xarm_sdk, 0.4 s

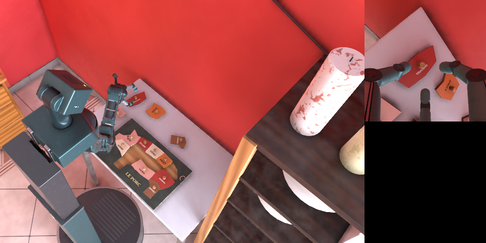R 540 258 72, 63 -12 -76, 22 -92 33, 57, tips 0 -37 153, 32 18 153, -32 19 152. Base. Camera -202 -645 1736, 42 30 -86, 68 -73 8
arm.set_servo_cartesian([539.8, 257.9, 72.2, 156.9, -33.8, 26.9])
arm.set_gripper_position(328)
arm.move_thumb(0.0, -37.1, 152.6)
arm.move_index(31.5, 18.2, 152.5)
arm.move_middle(-32.1, 18.5, 152.0)
base.move(0.0, 0.0, 0.0)

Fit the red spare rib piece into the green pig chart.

arm.set_servo_cartesian([550.4, 257.3, 62.7, 157.1, -34.0, 27.1])
arm.set_gripper_position(312)
arm.move_thumb(0.0, -34.1, 152.6)
arm.move_index(29.5, 17.2, 152.5)
arm.move_middle(-30.1, 17.5, 153.0)
base.move(-0.2, 0.0, 0.0)
